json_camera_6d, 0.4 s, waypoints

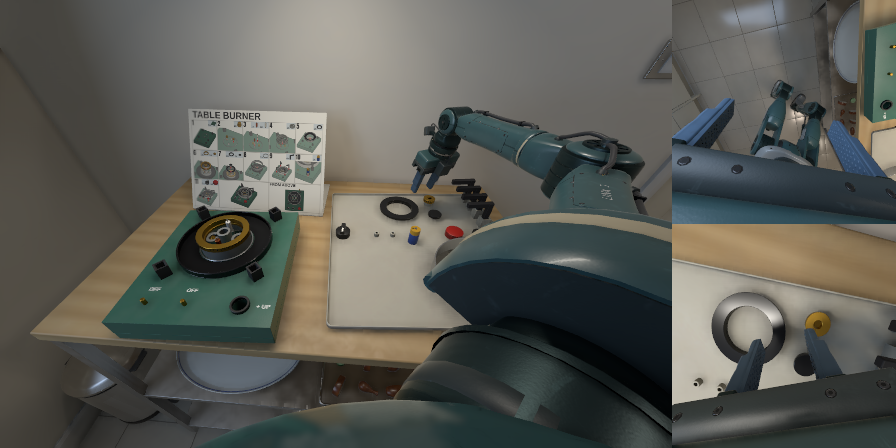R 260 -114 755, -10 61 78, 92 -24 31, 47. L -373 120 51, 0 77 64, 49 -56 67, 110. Base. Head -41 40. Camera 1335, 0 -77 -64
{"right": {"position": [0.260, -0.114, 0.755], "rotation": [-0.384, -0.750, 0.538, 0.918, -0.244, 0.314], "gripper": 0.047}, "left": {"position": [-0.373, 0.120, 0.051], "rotation": [-0.873, -0.317, 0.371, 0.488, -0.559, 0.670], "gripper": 0.110}, "base": [0.000, 0.000, 0.000], "head": [-0.713, 0.697]}

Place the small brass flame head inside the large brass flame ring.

{"right": {"position": [0.303, -0.113, 0.783], "rotation": [-0.350, -0.772, 0.530, 0.931, -0.227, 0.285], "gripper": 0.047}, "left": {"position": [-0.373, 0.120, 0.052], "rotation": [-0.870, -0.317, 0.377, 0.493, -0.559, 0.666], "gripper": 0.110}, "base": [-0.001, 0.000, 0.000], "head": [-0.713, 0.697]}
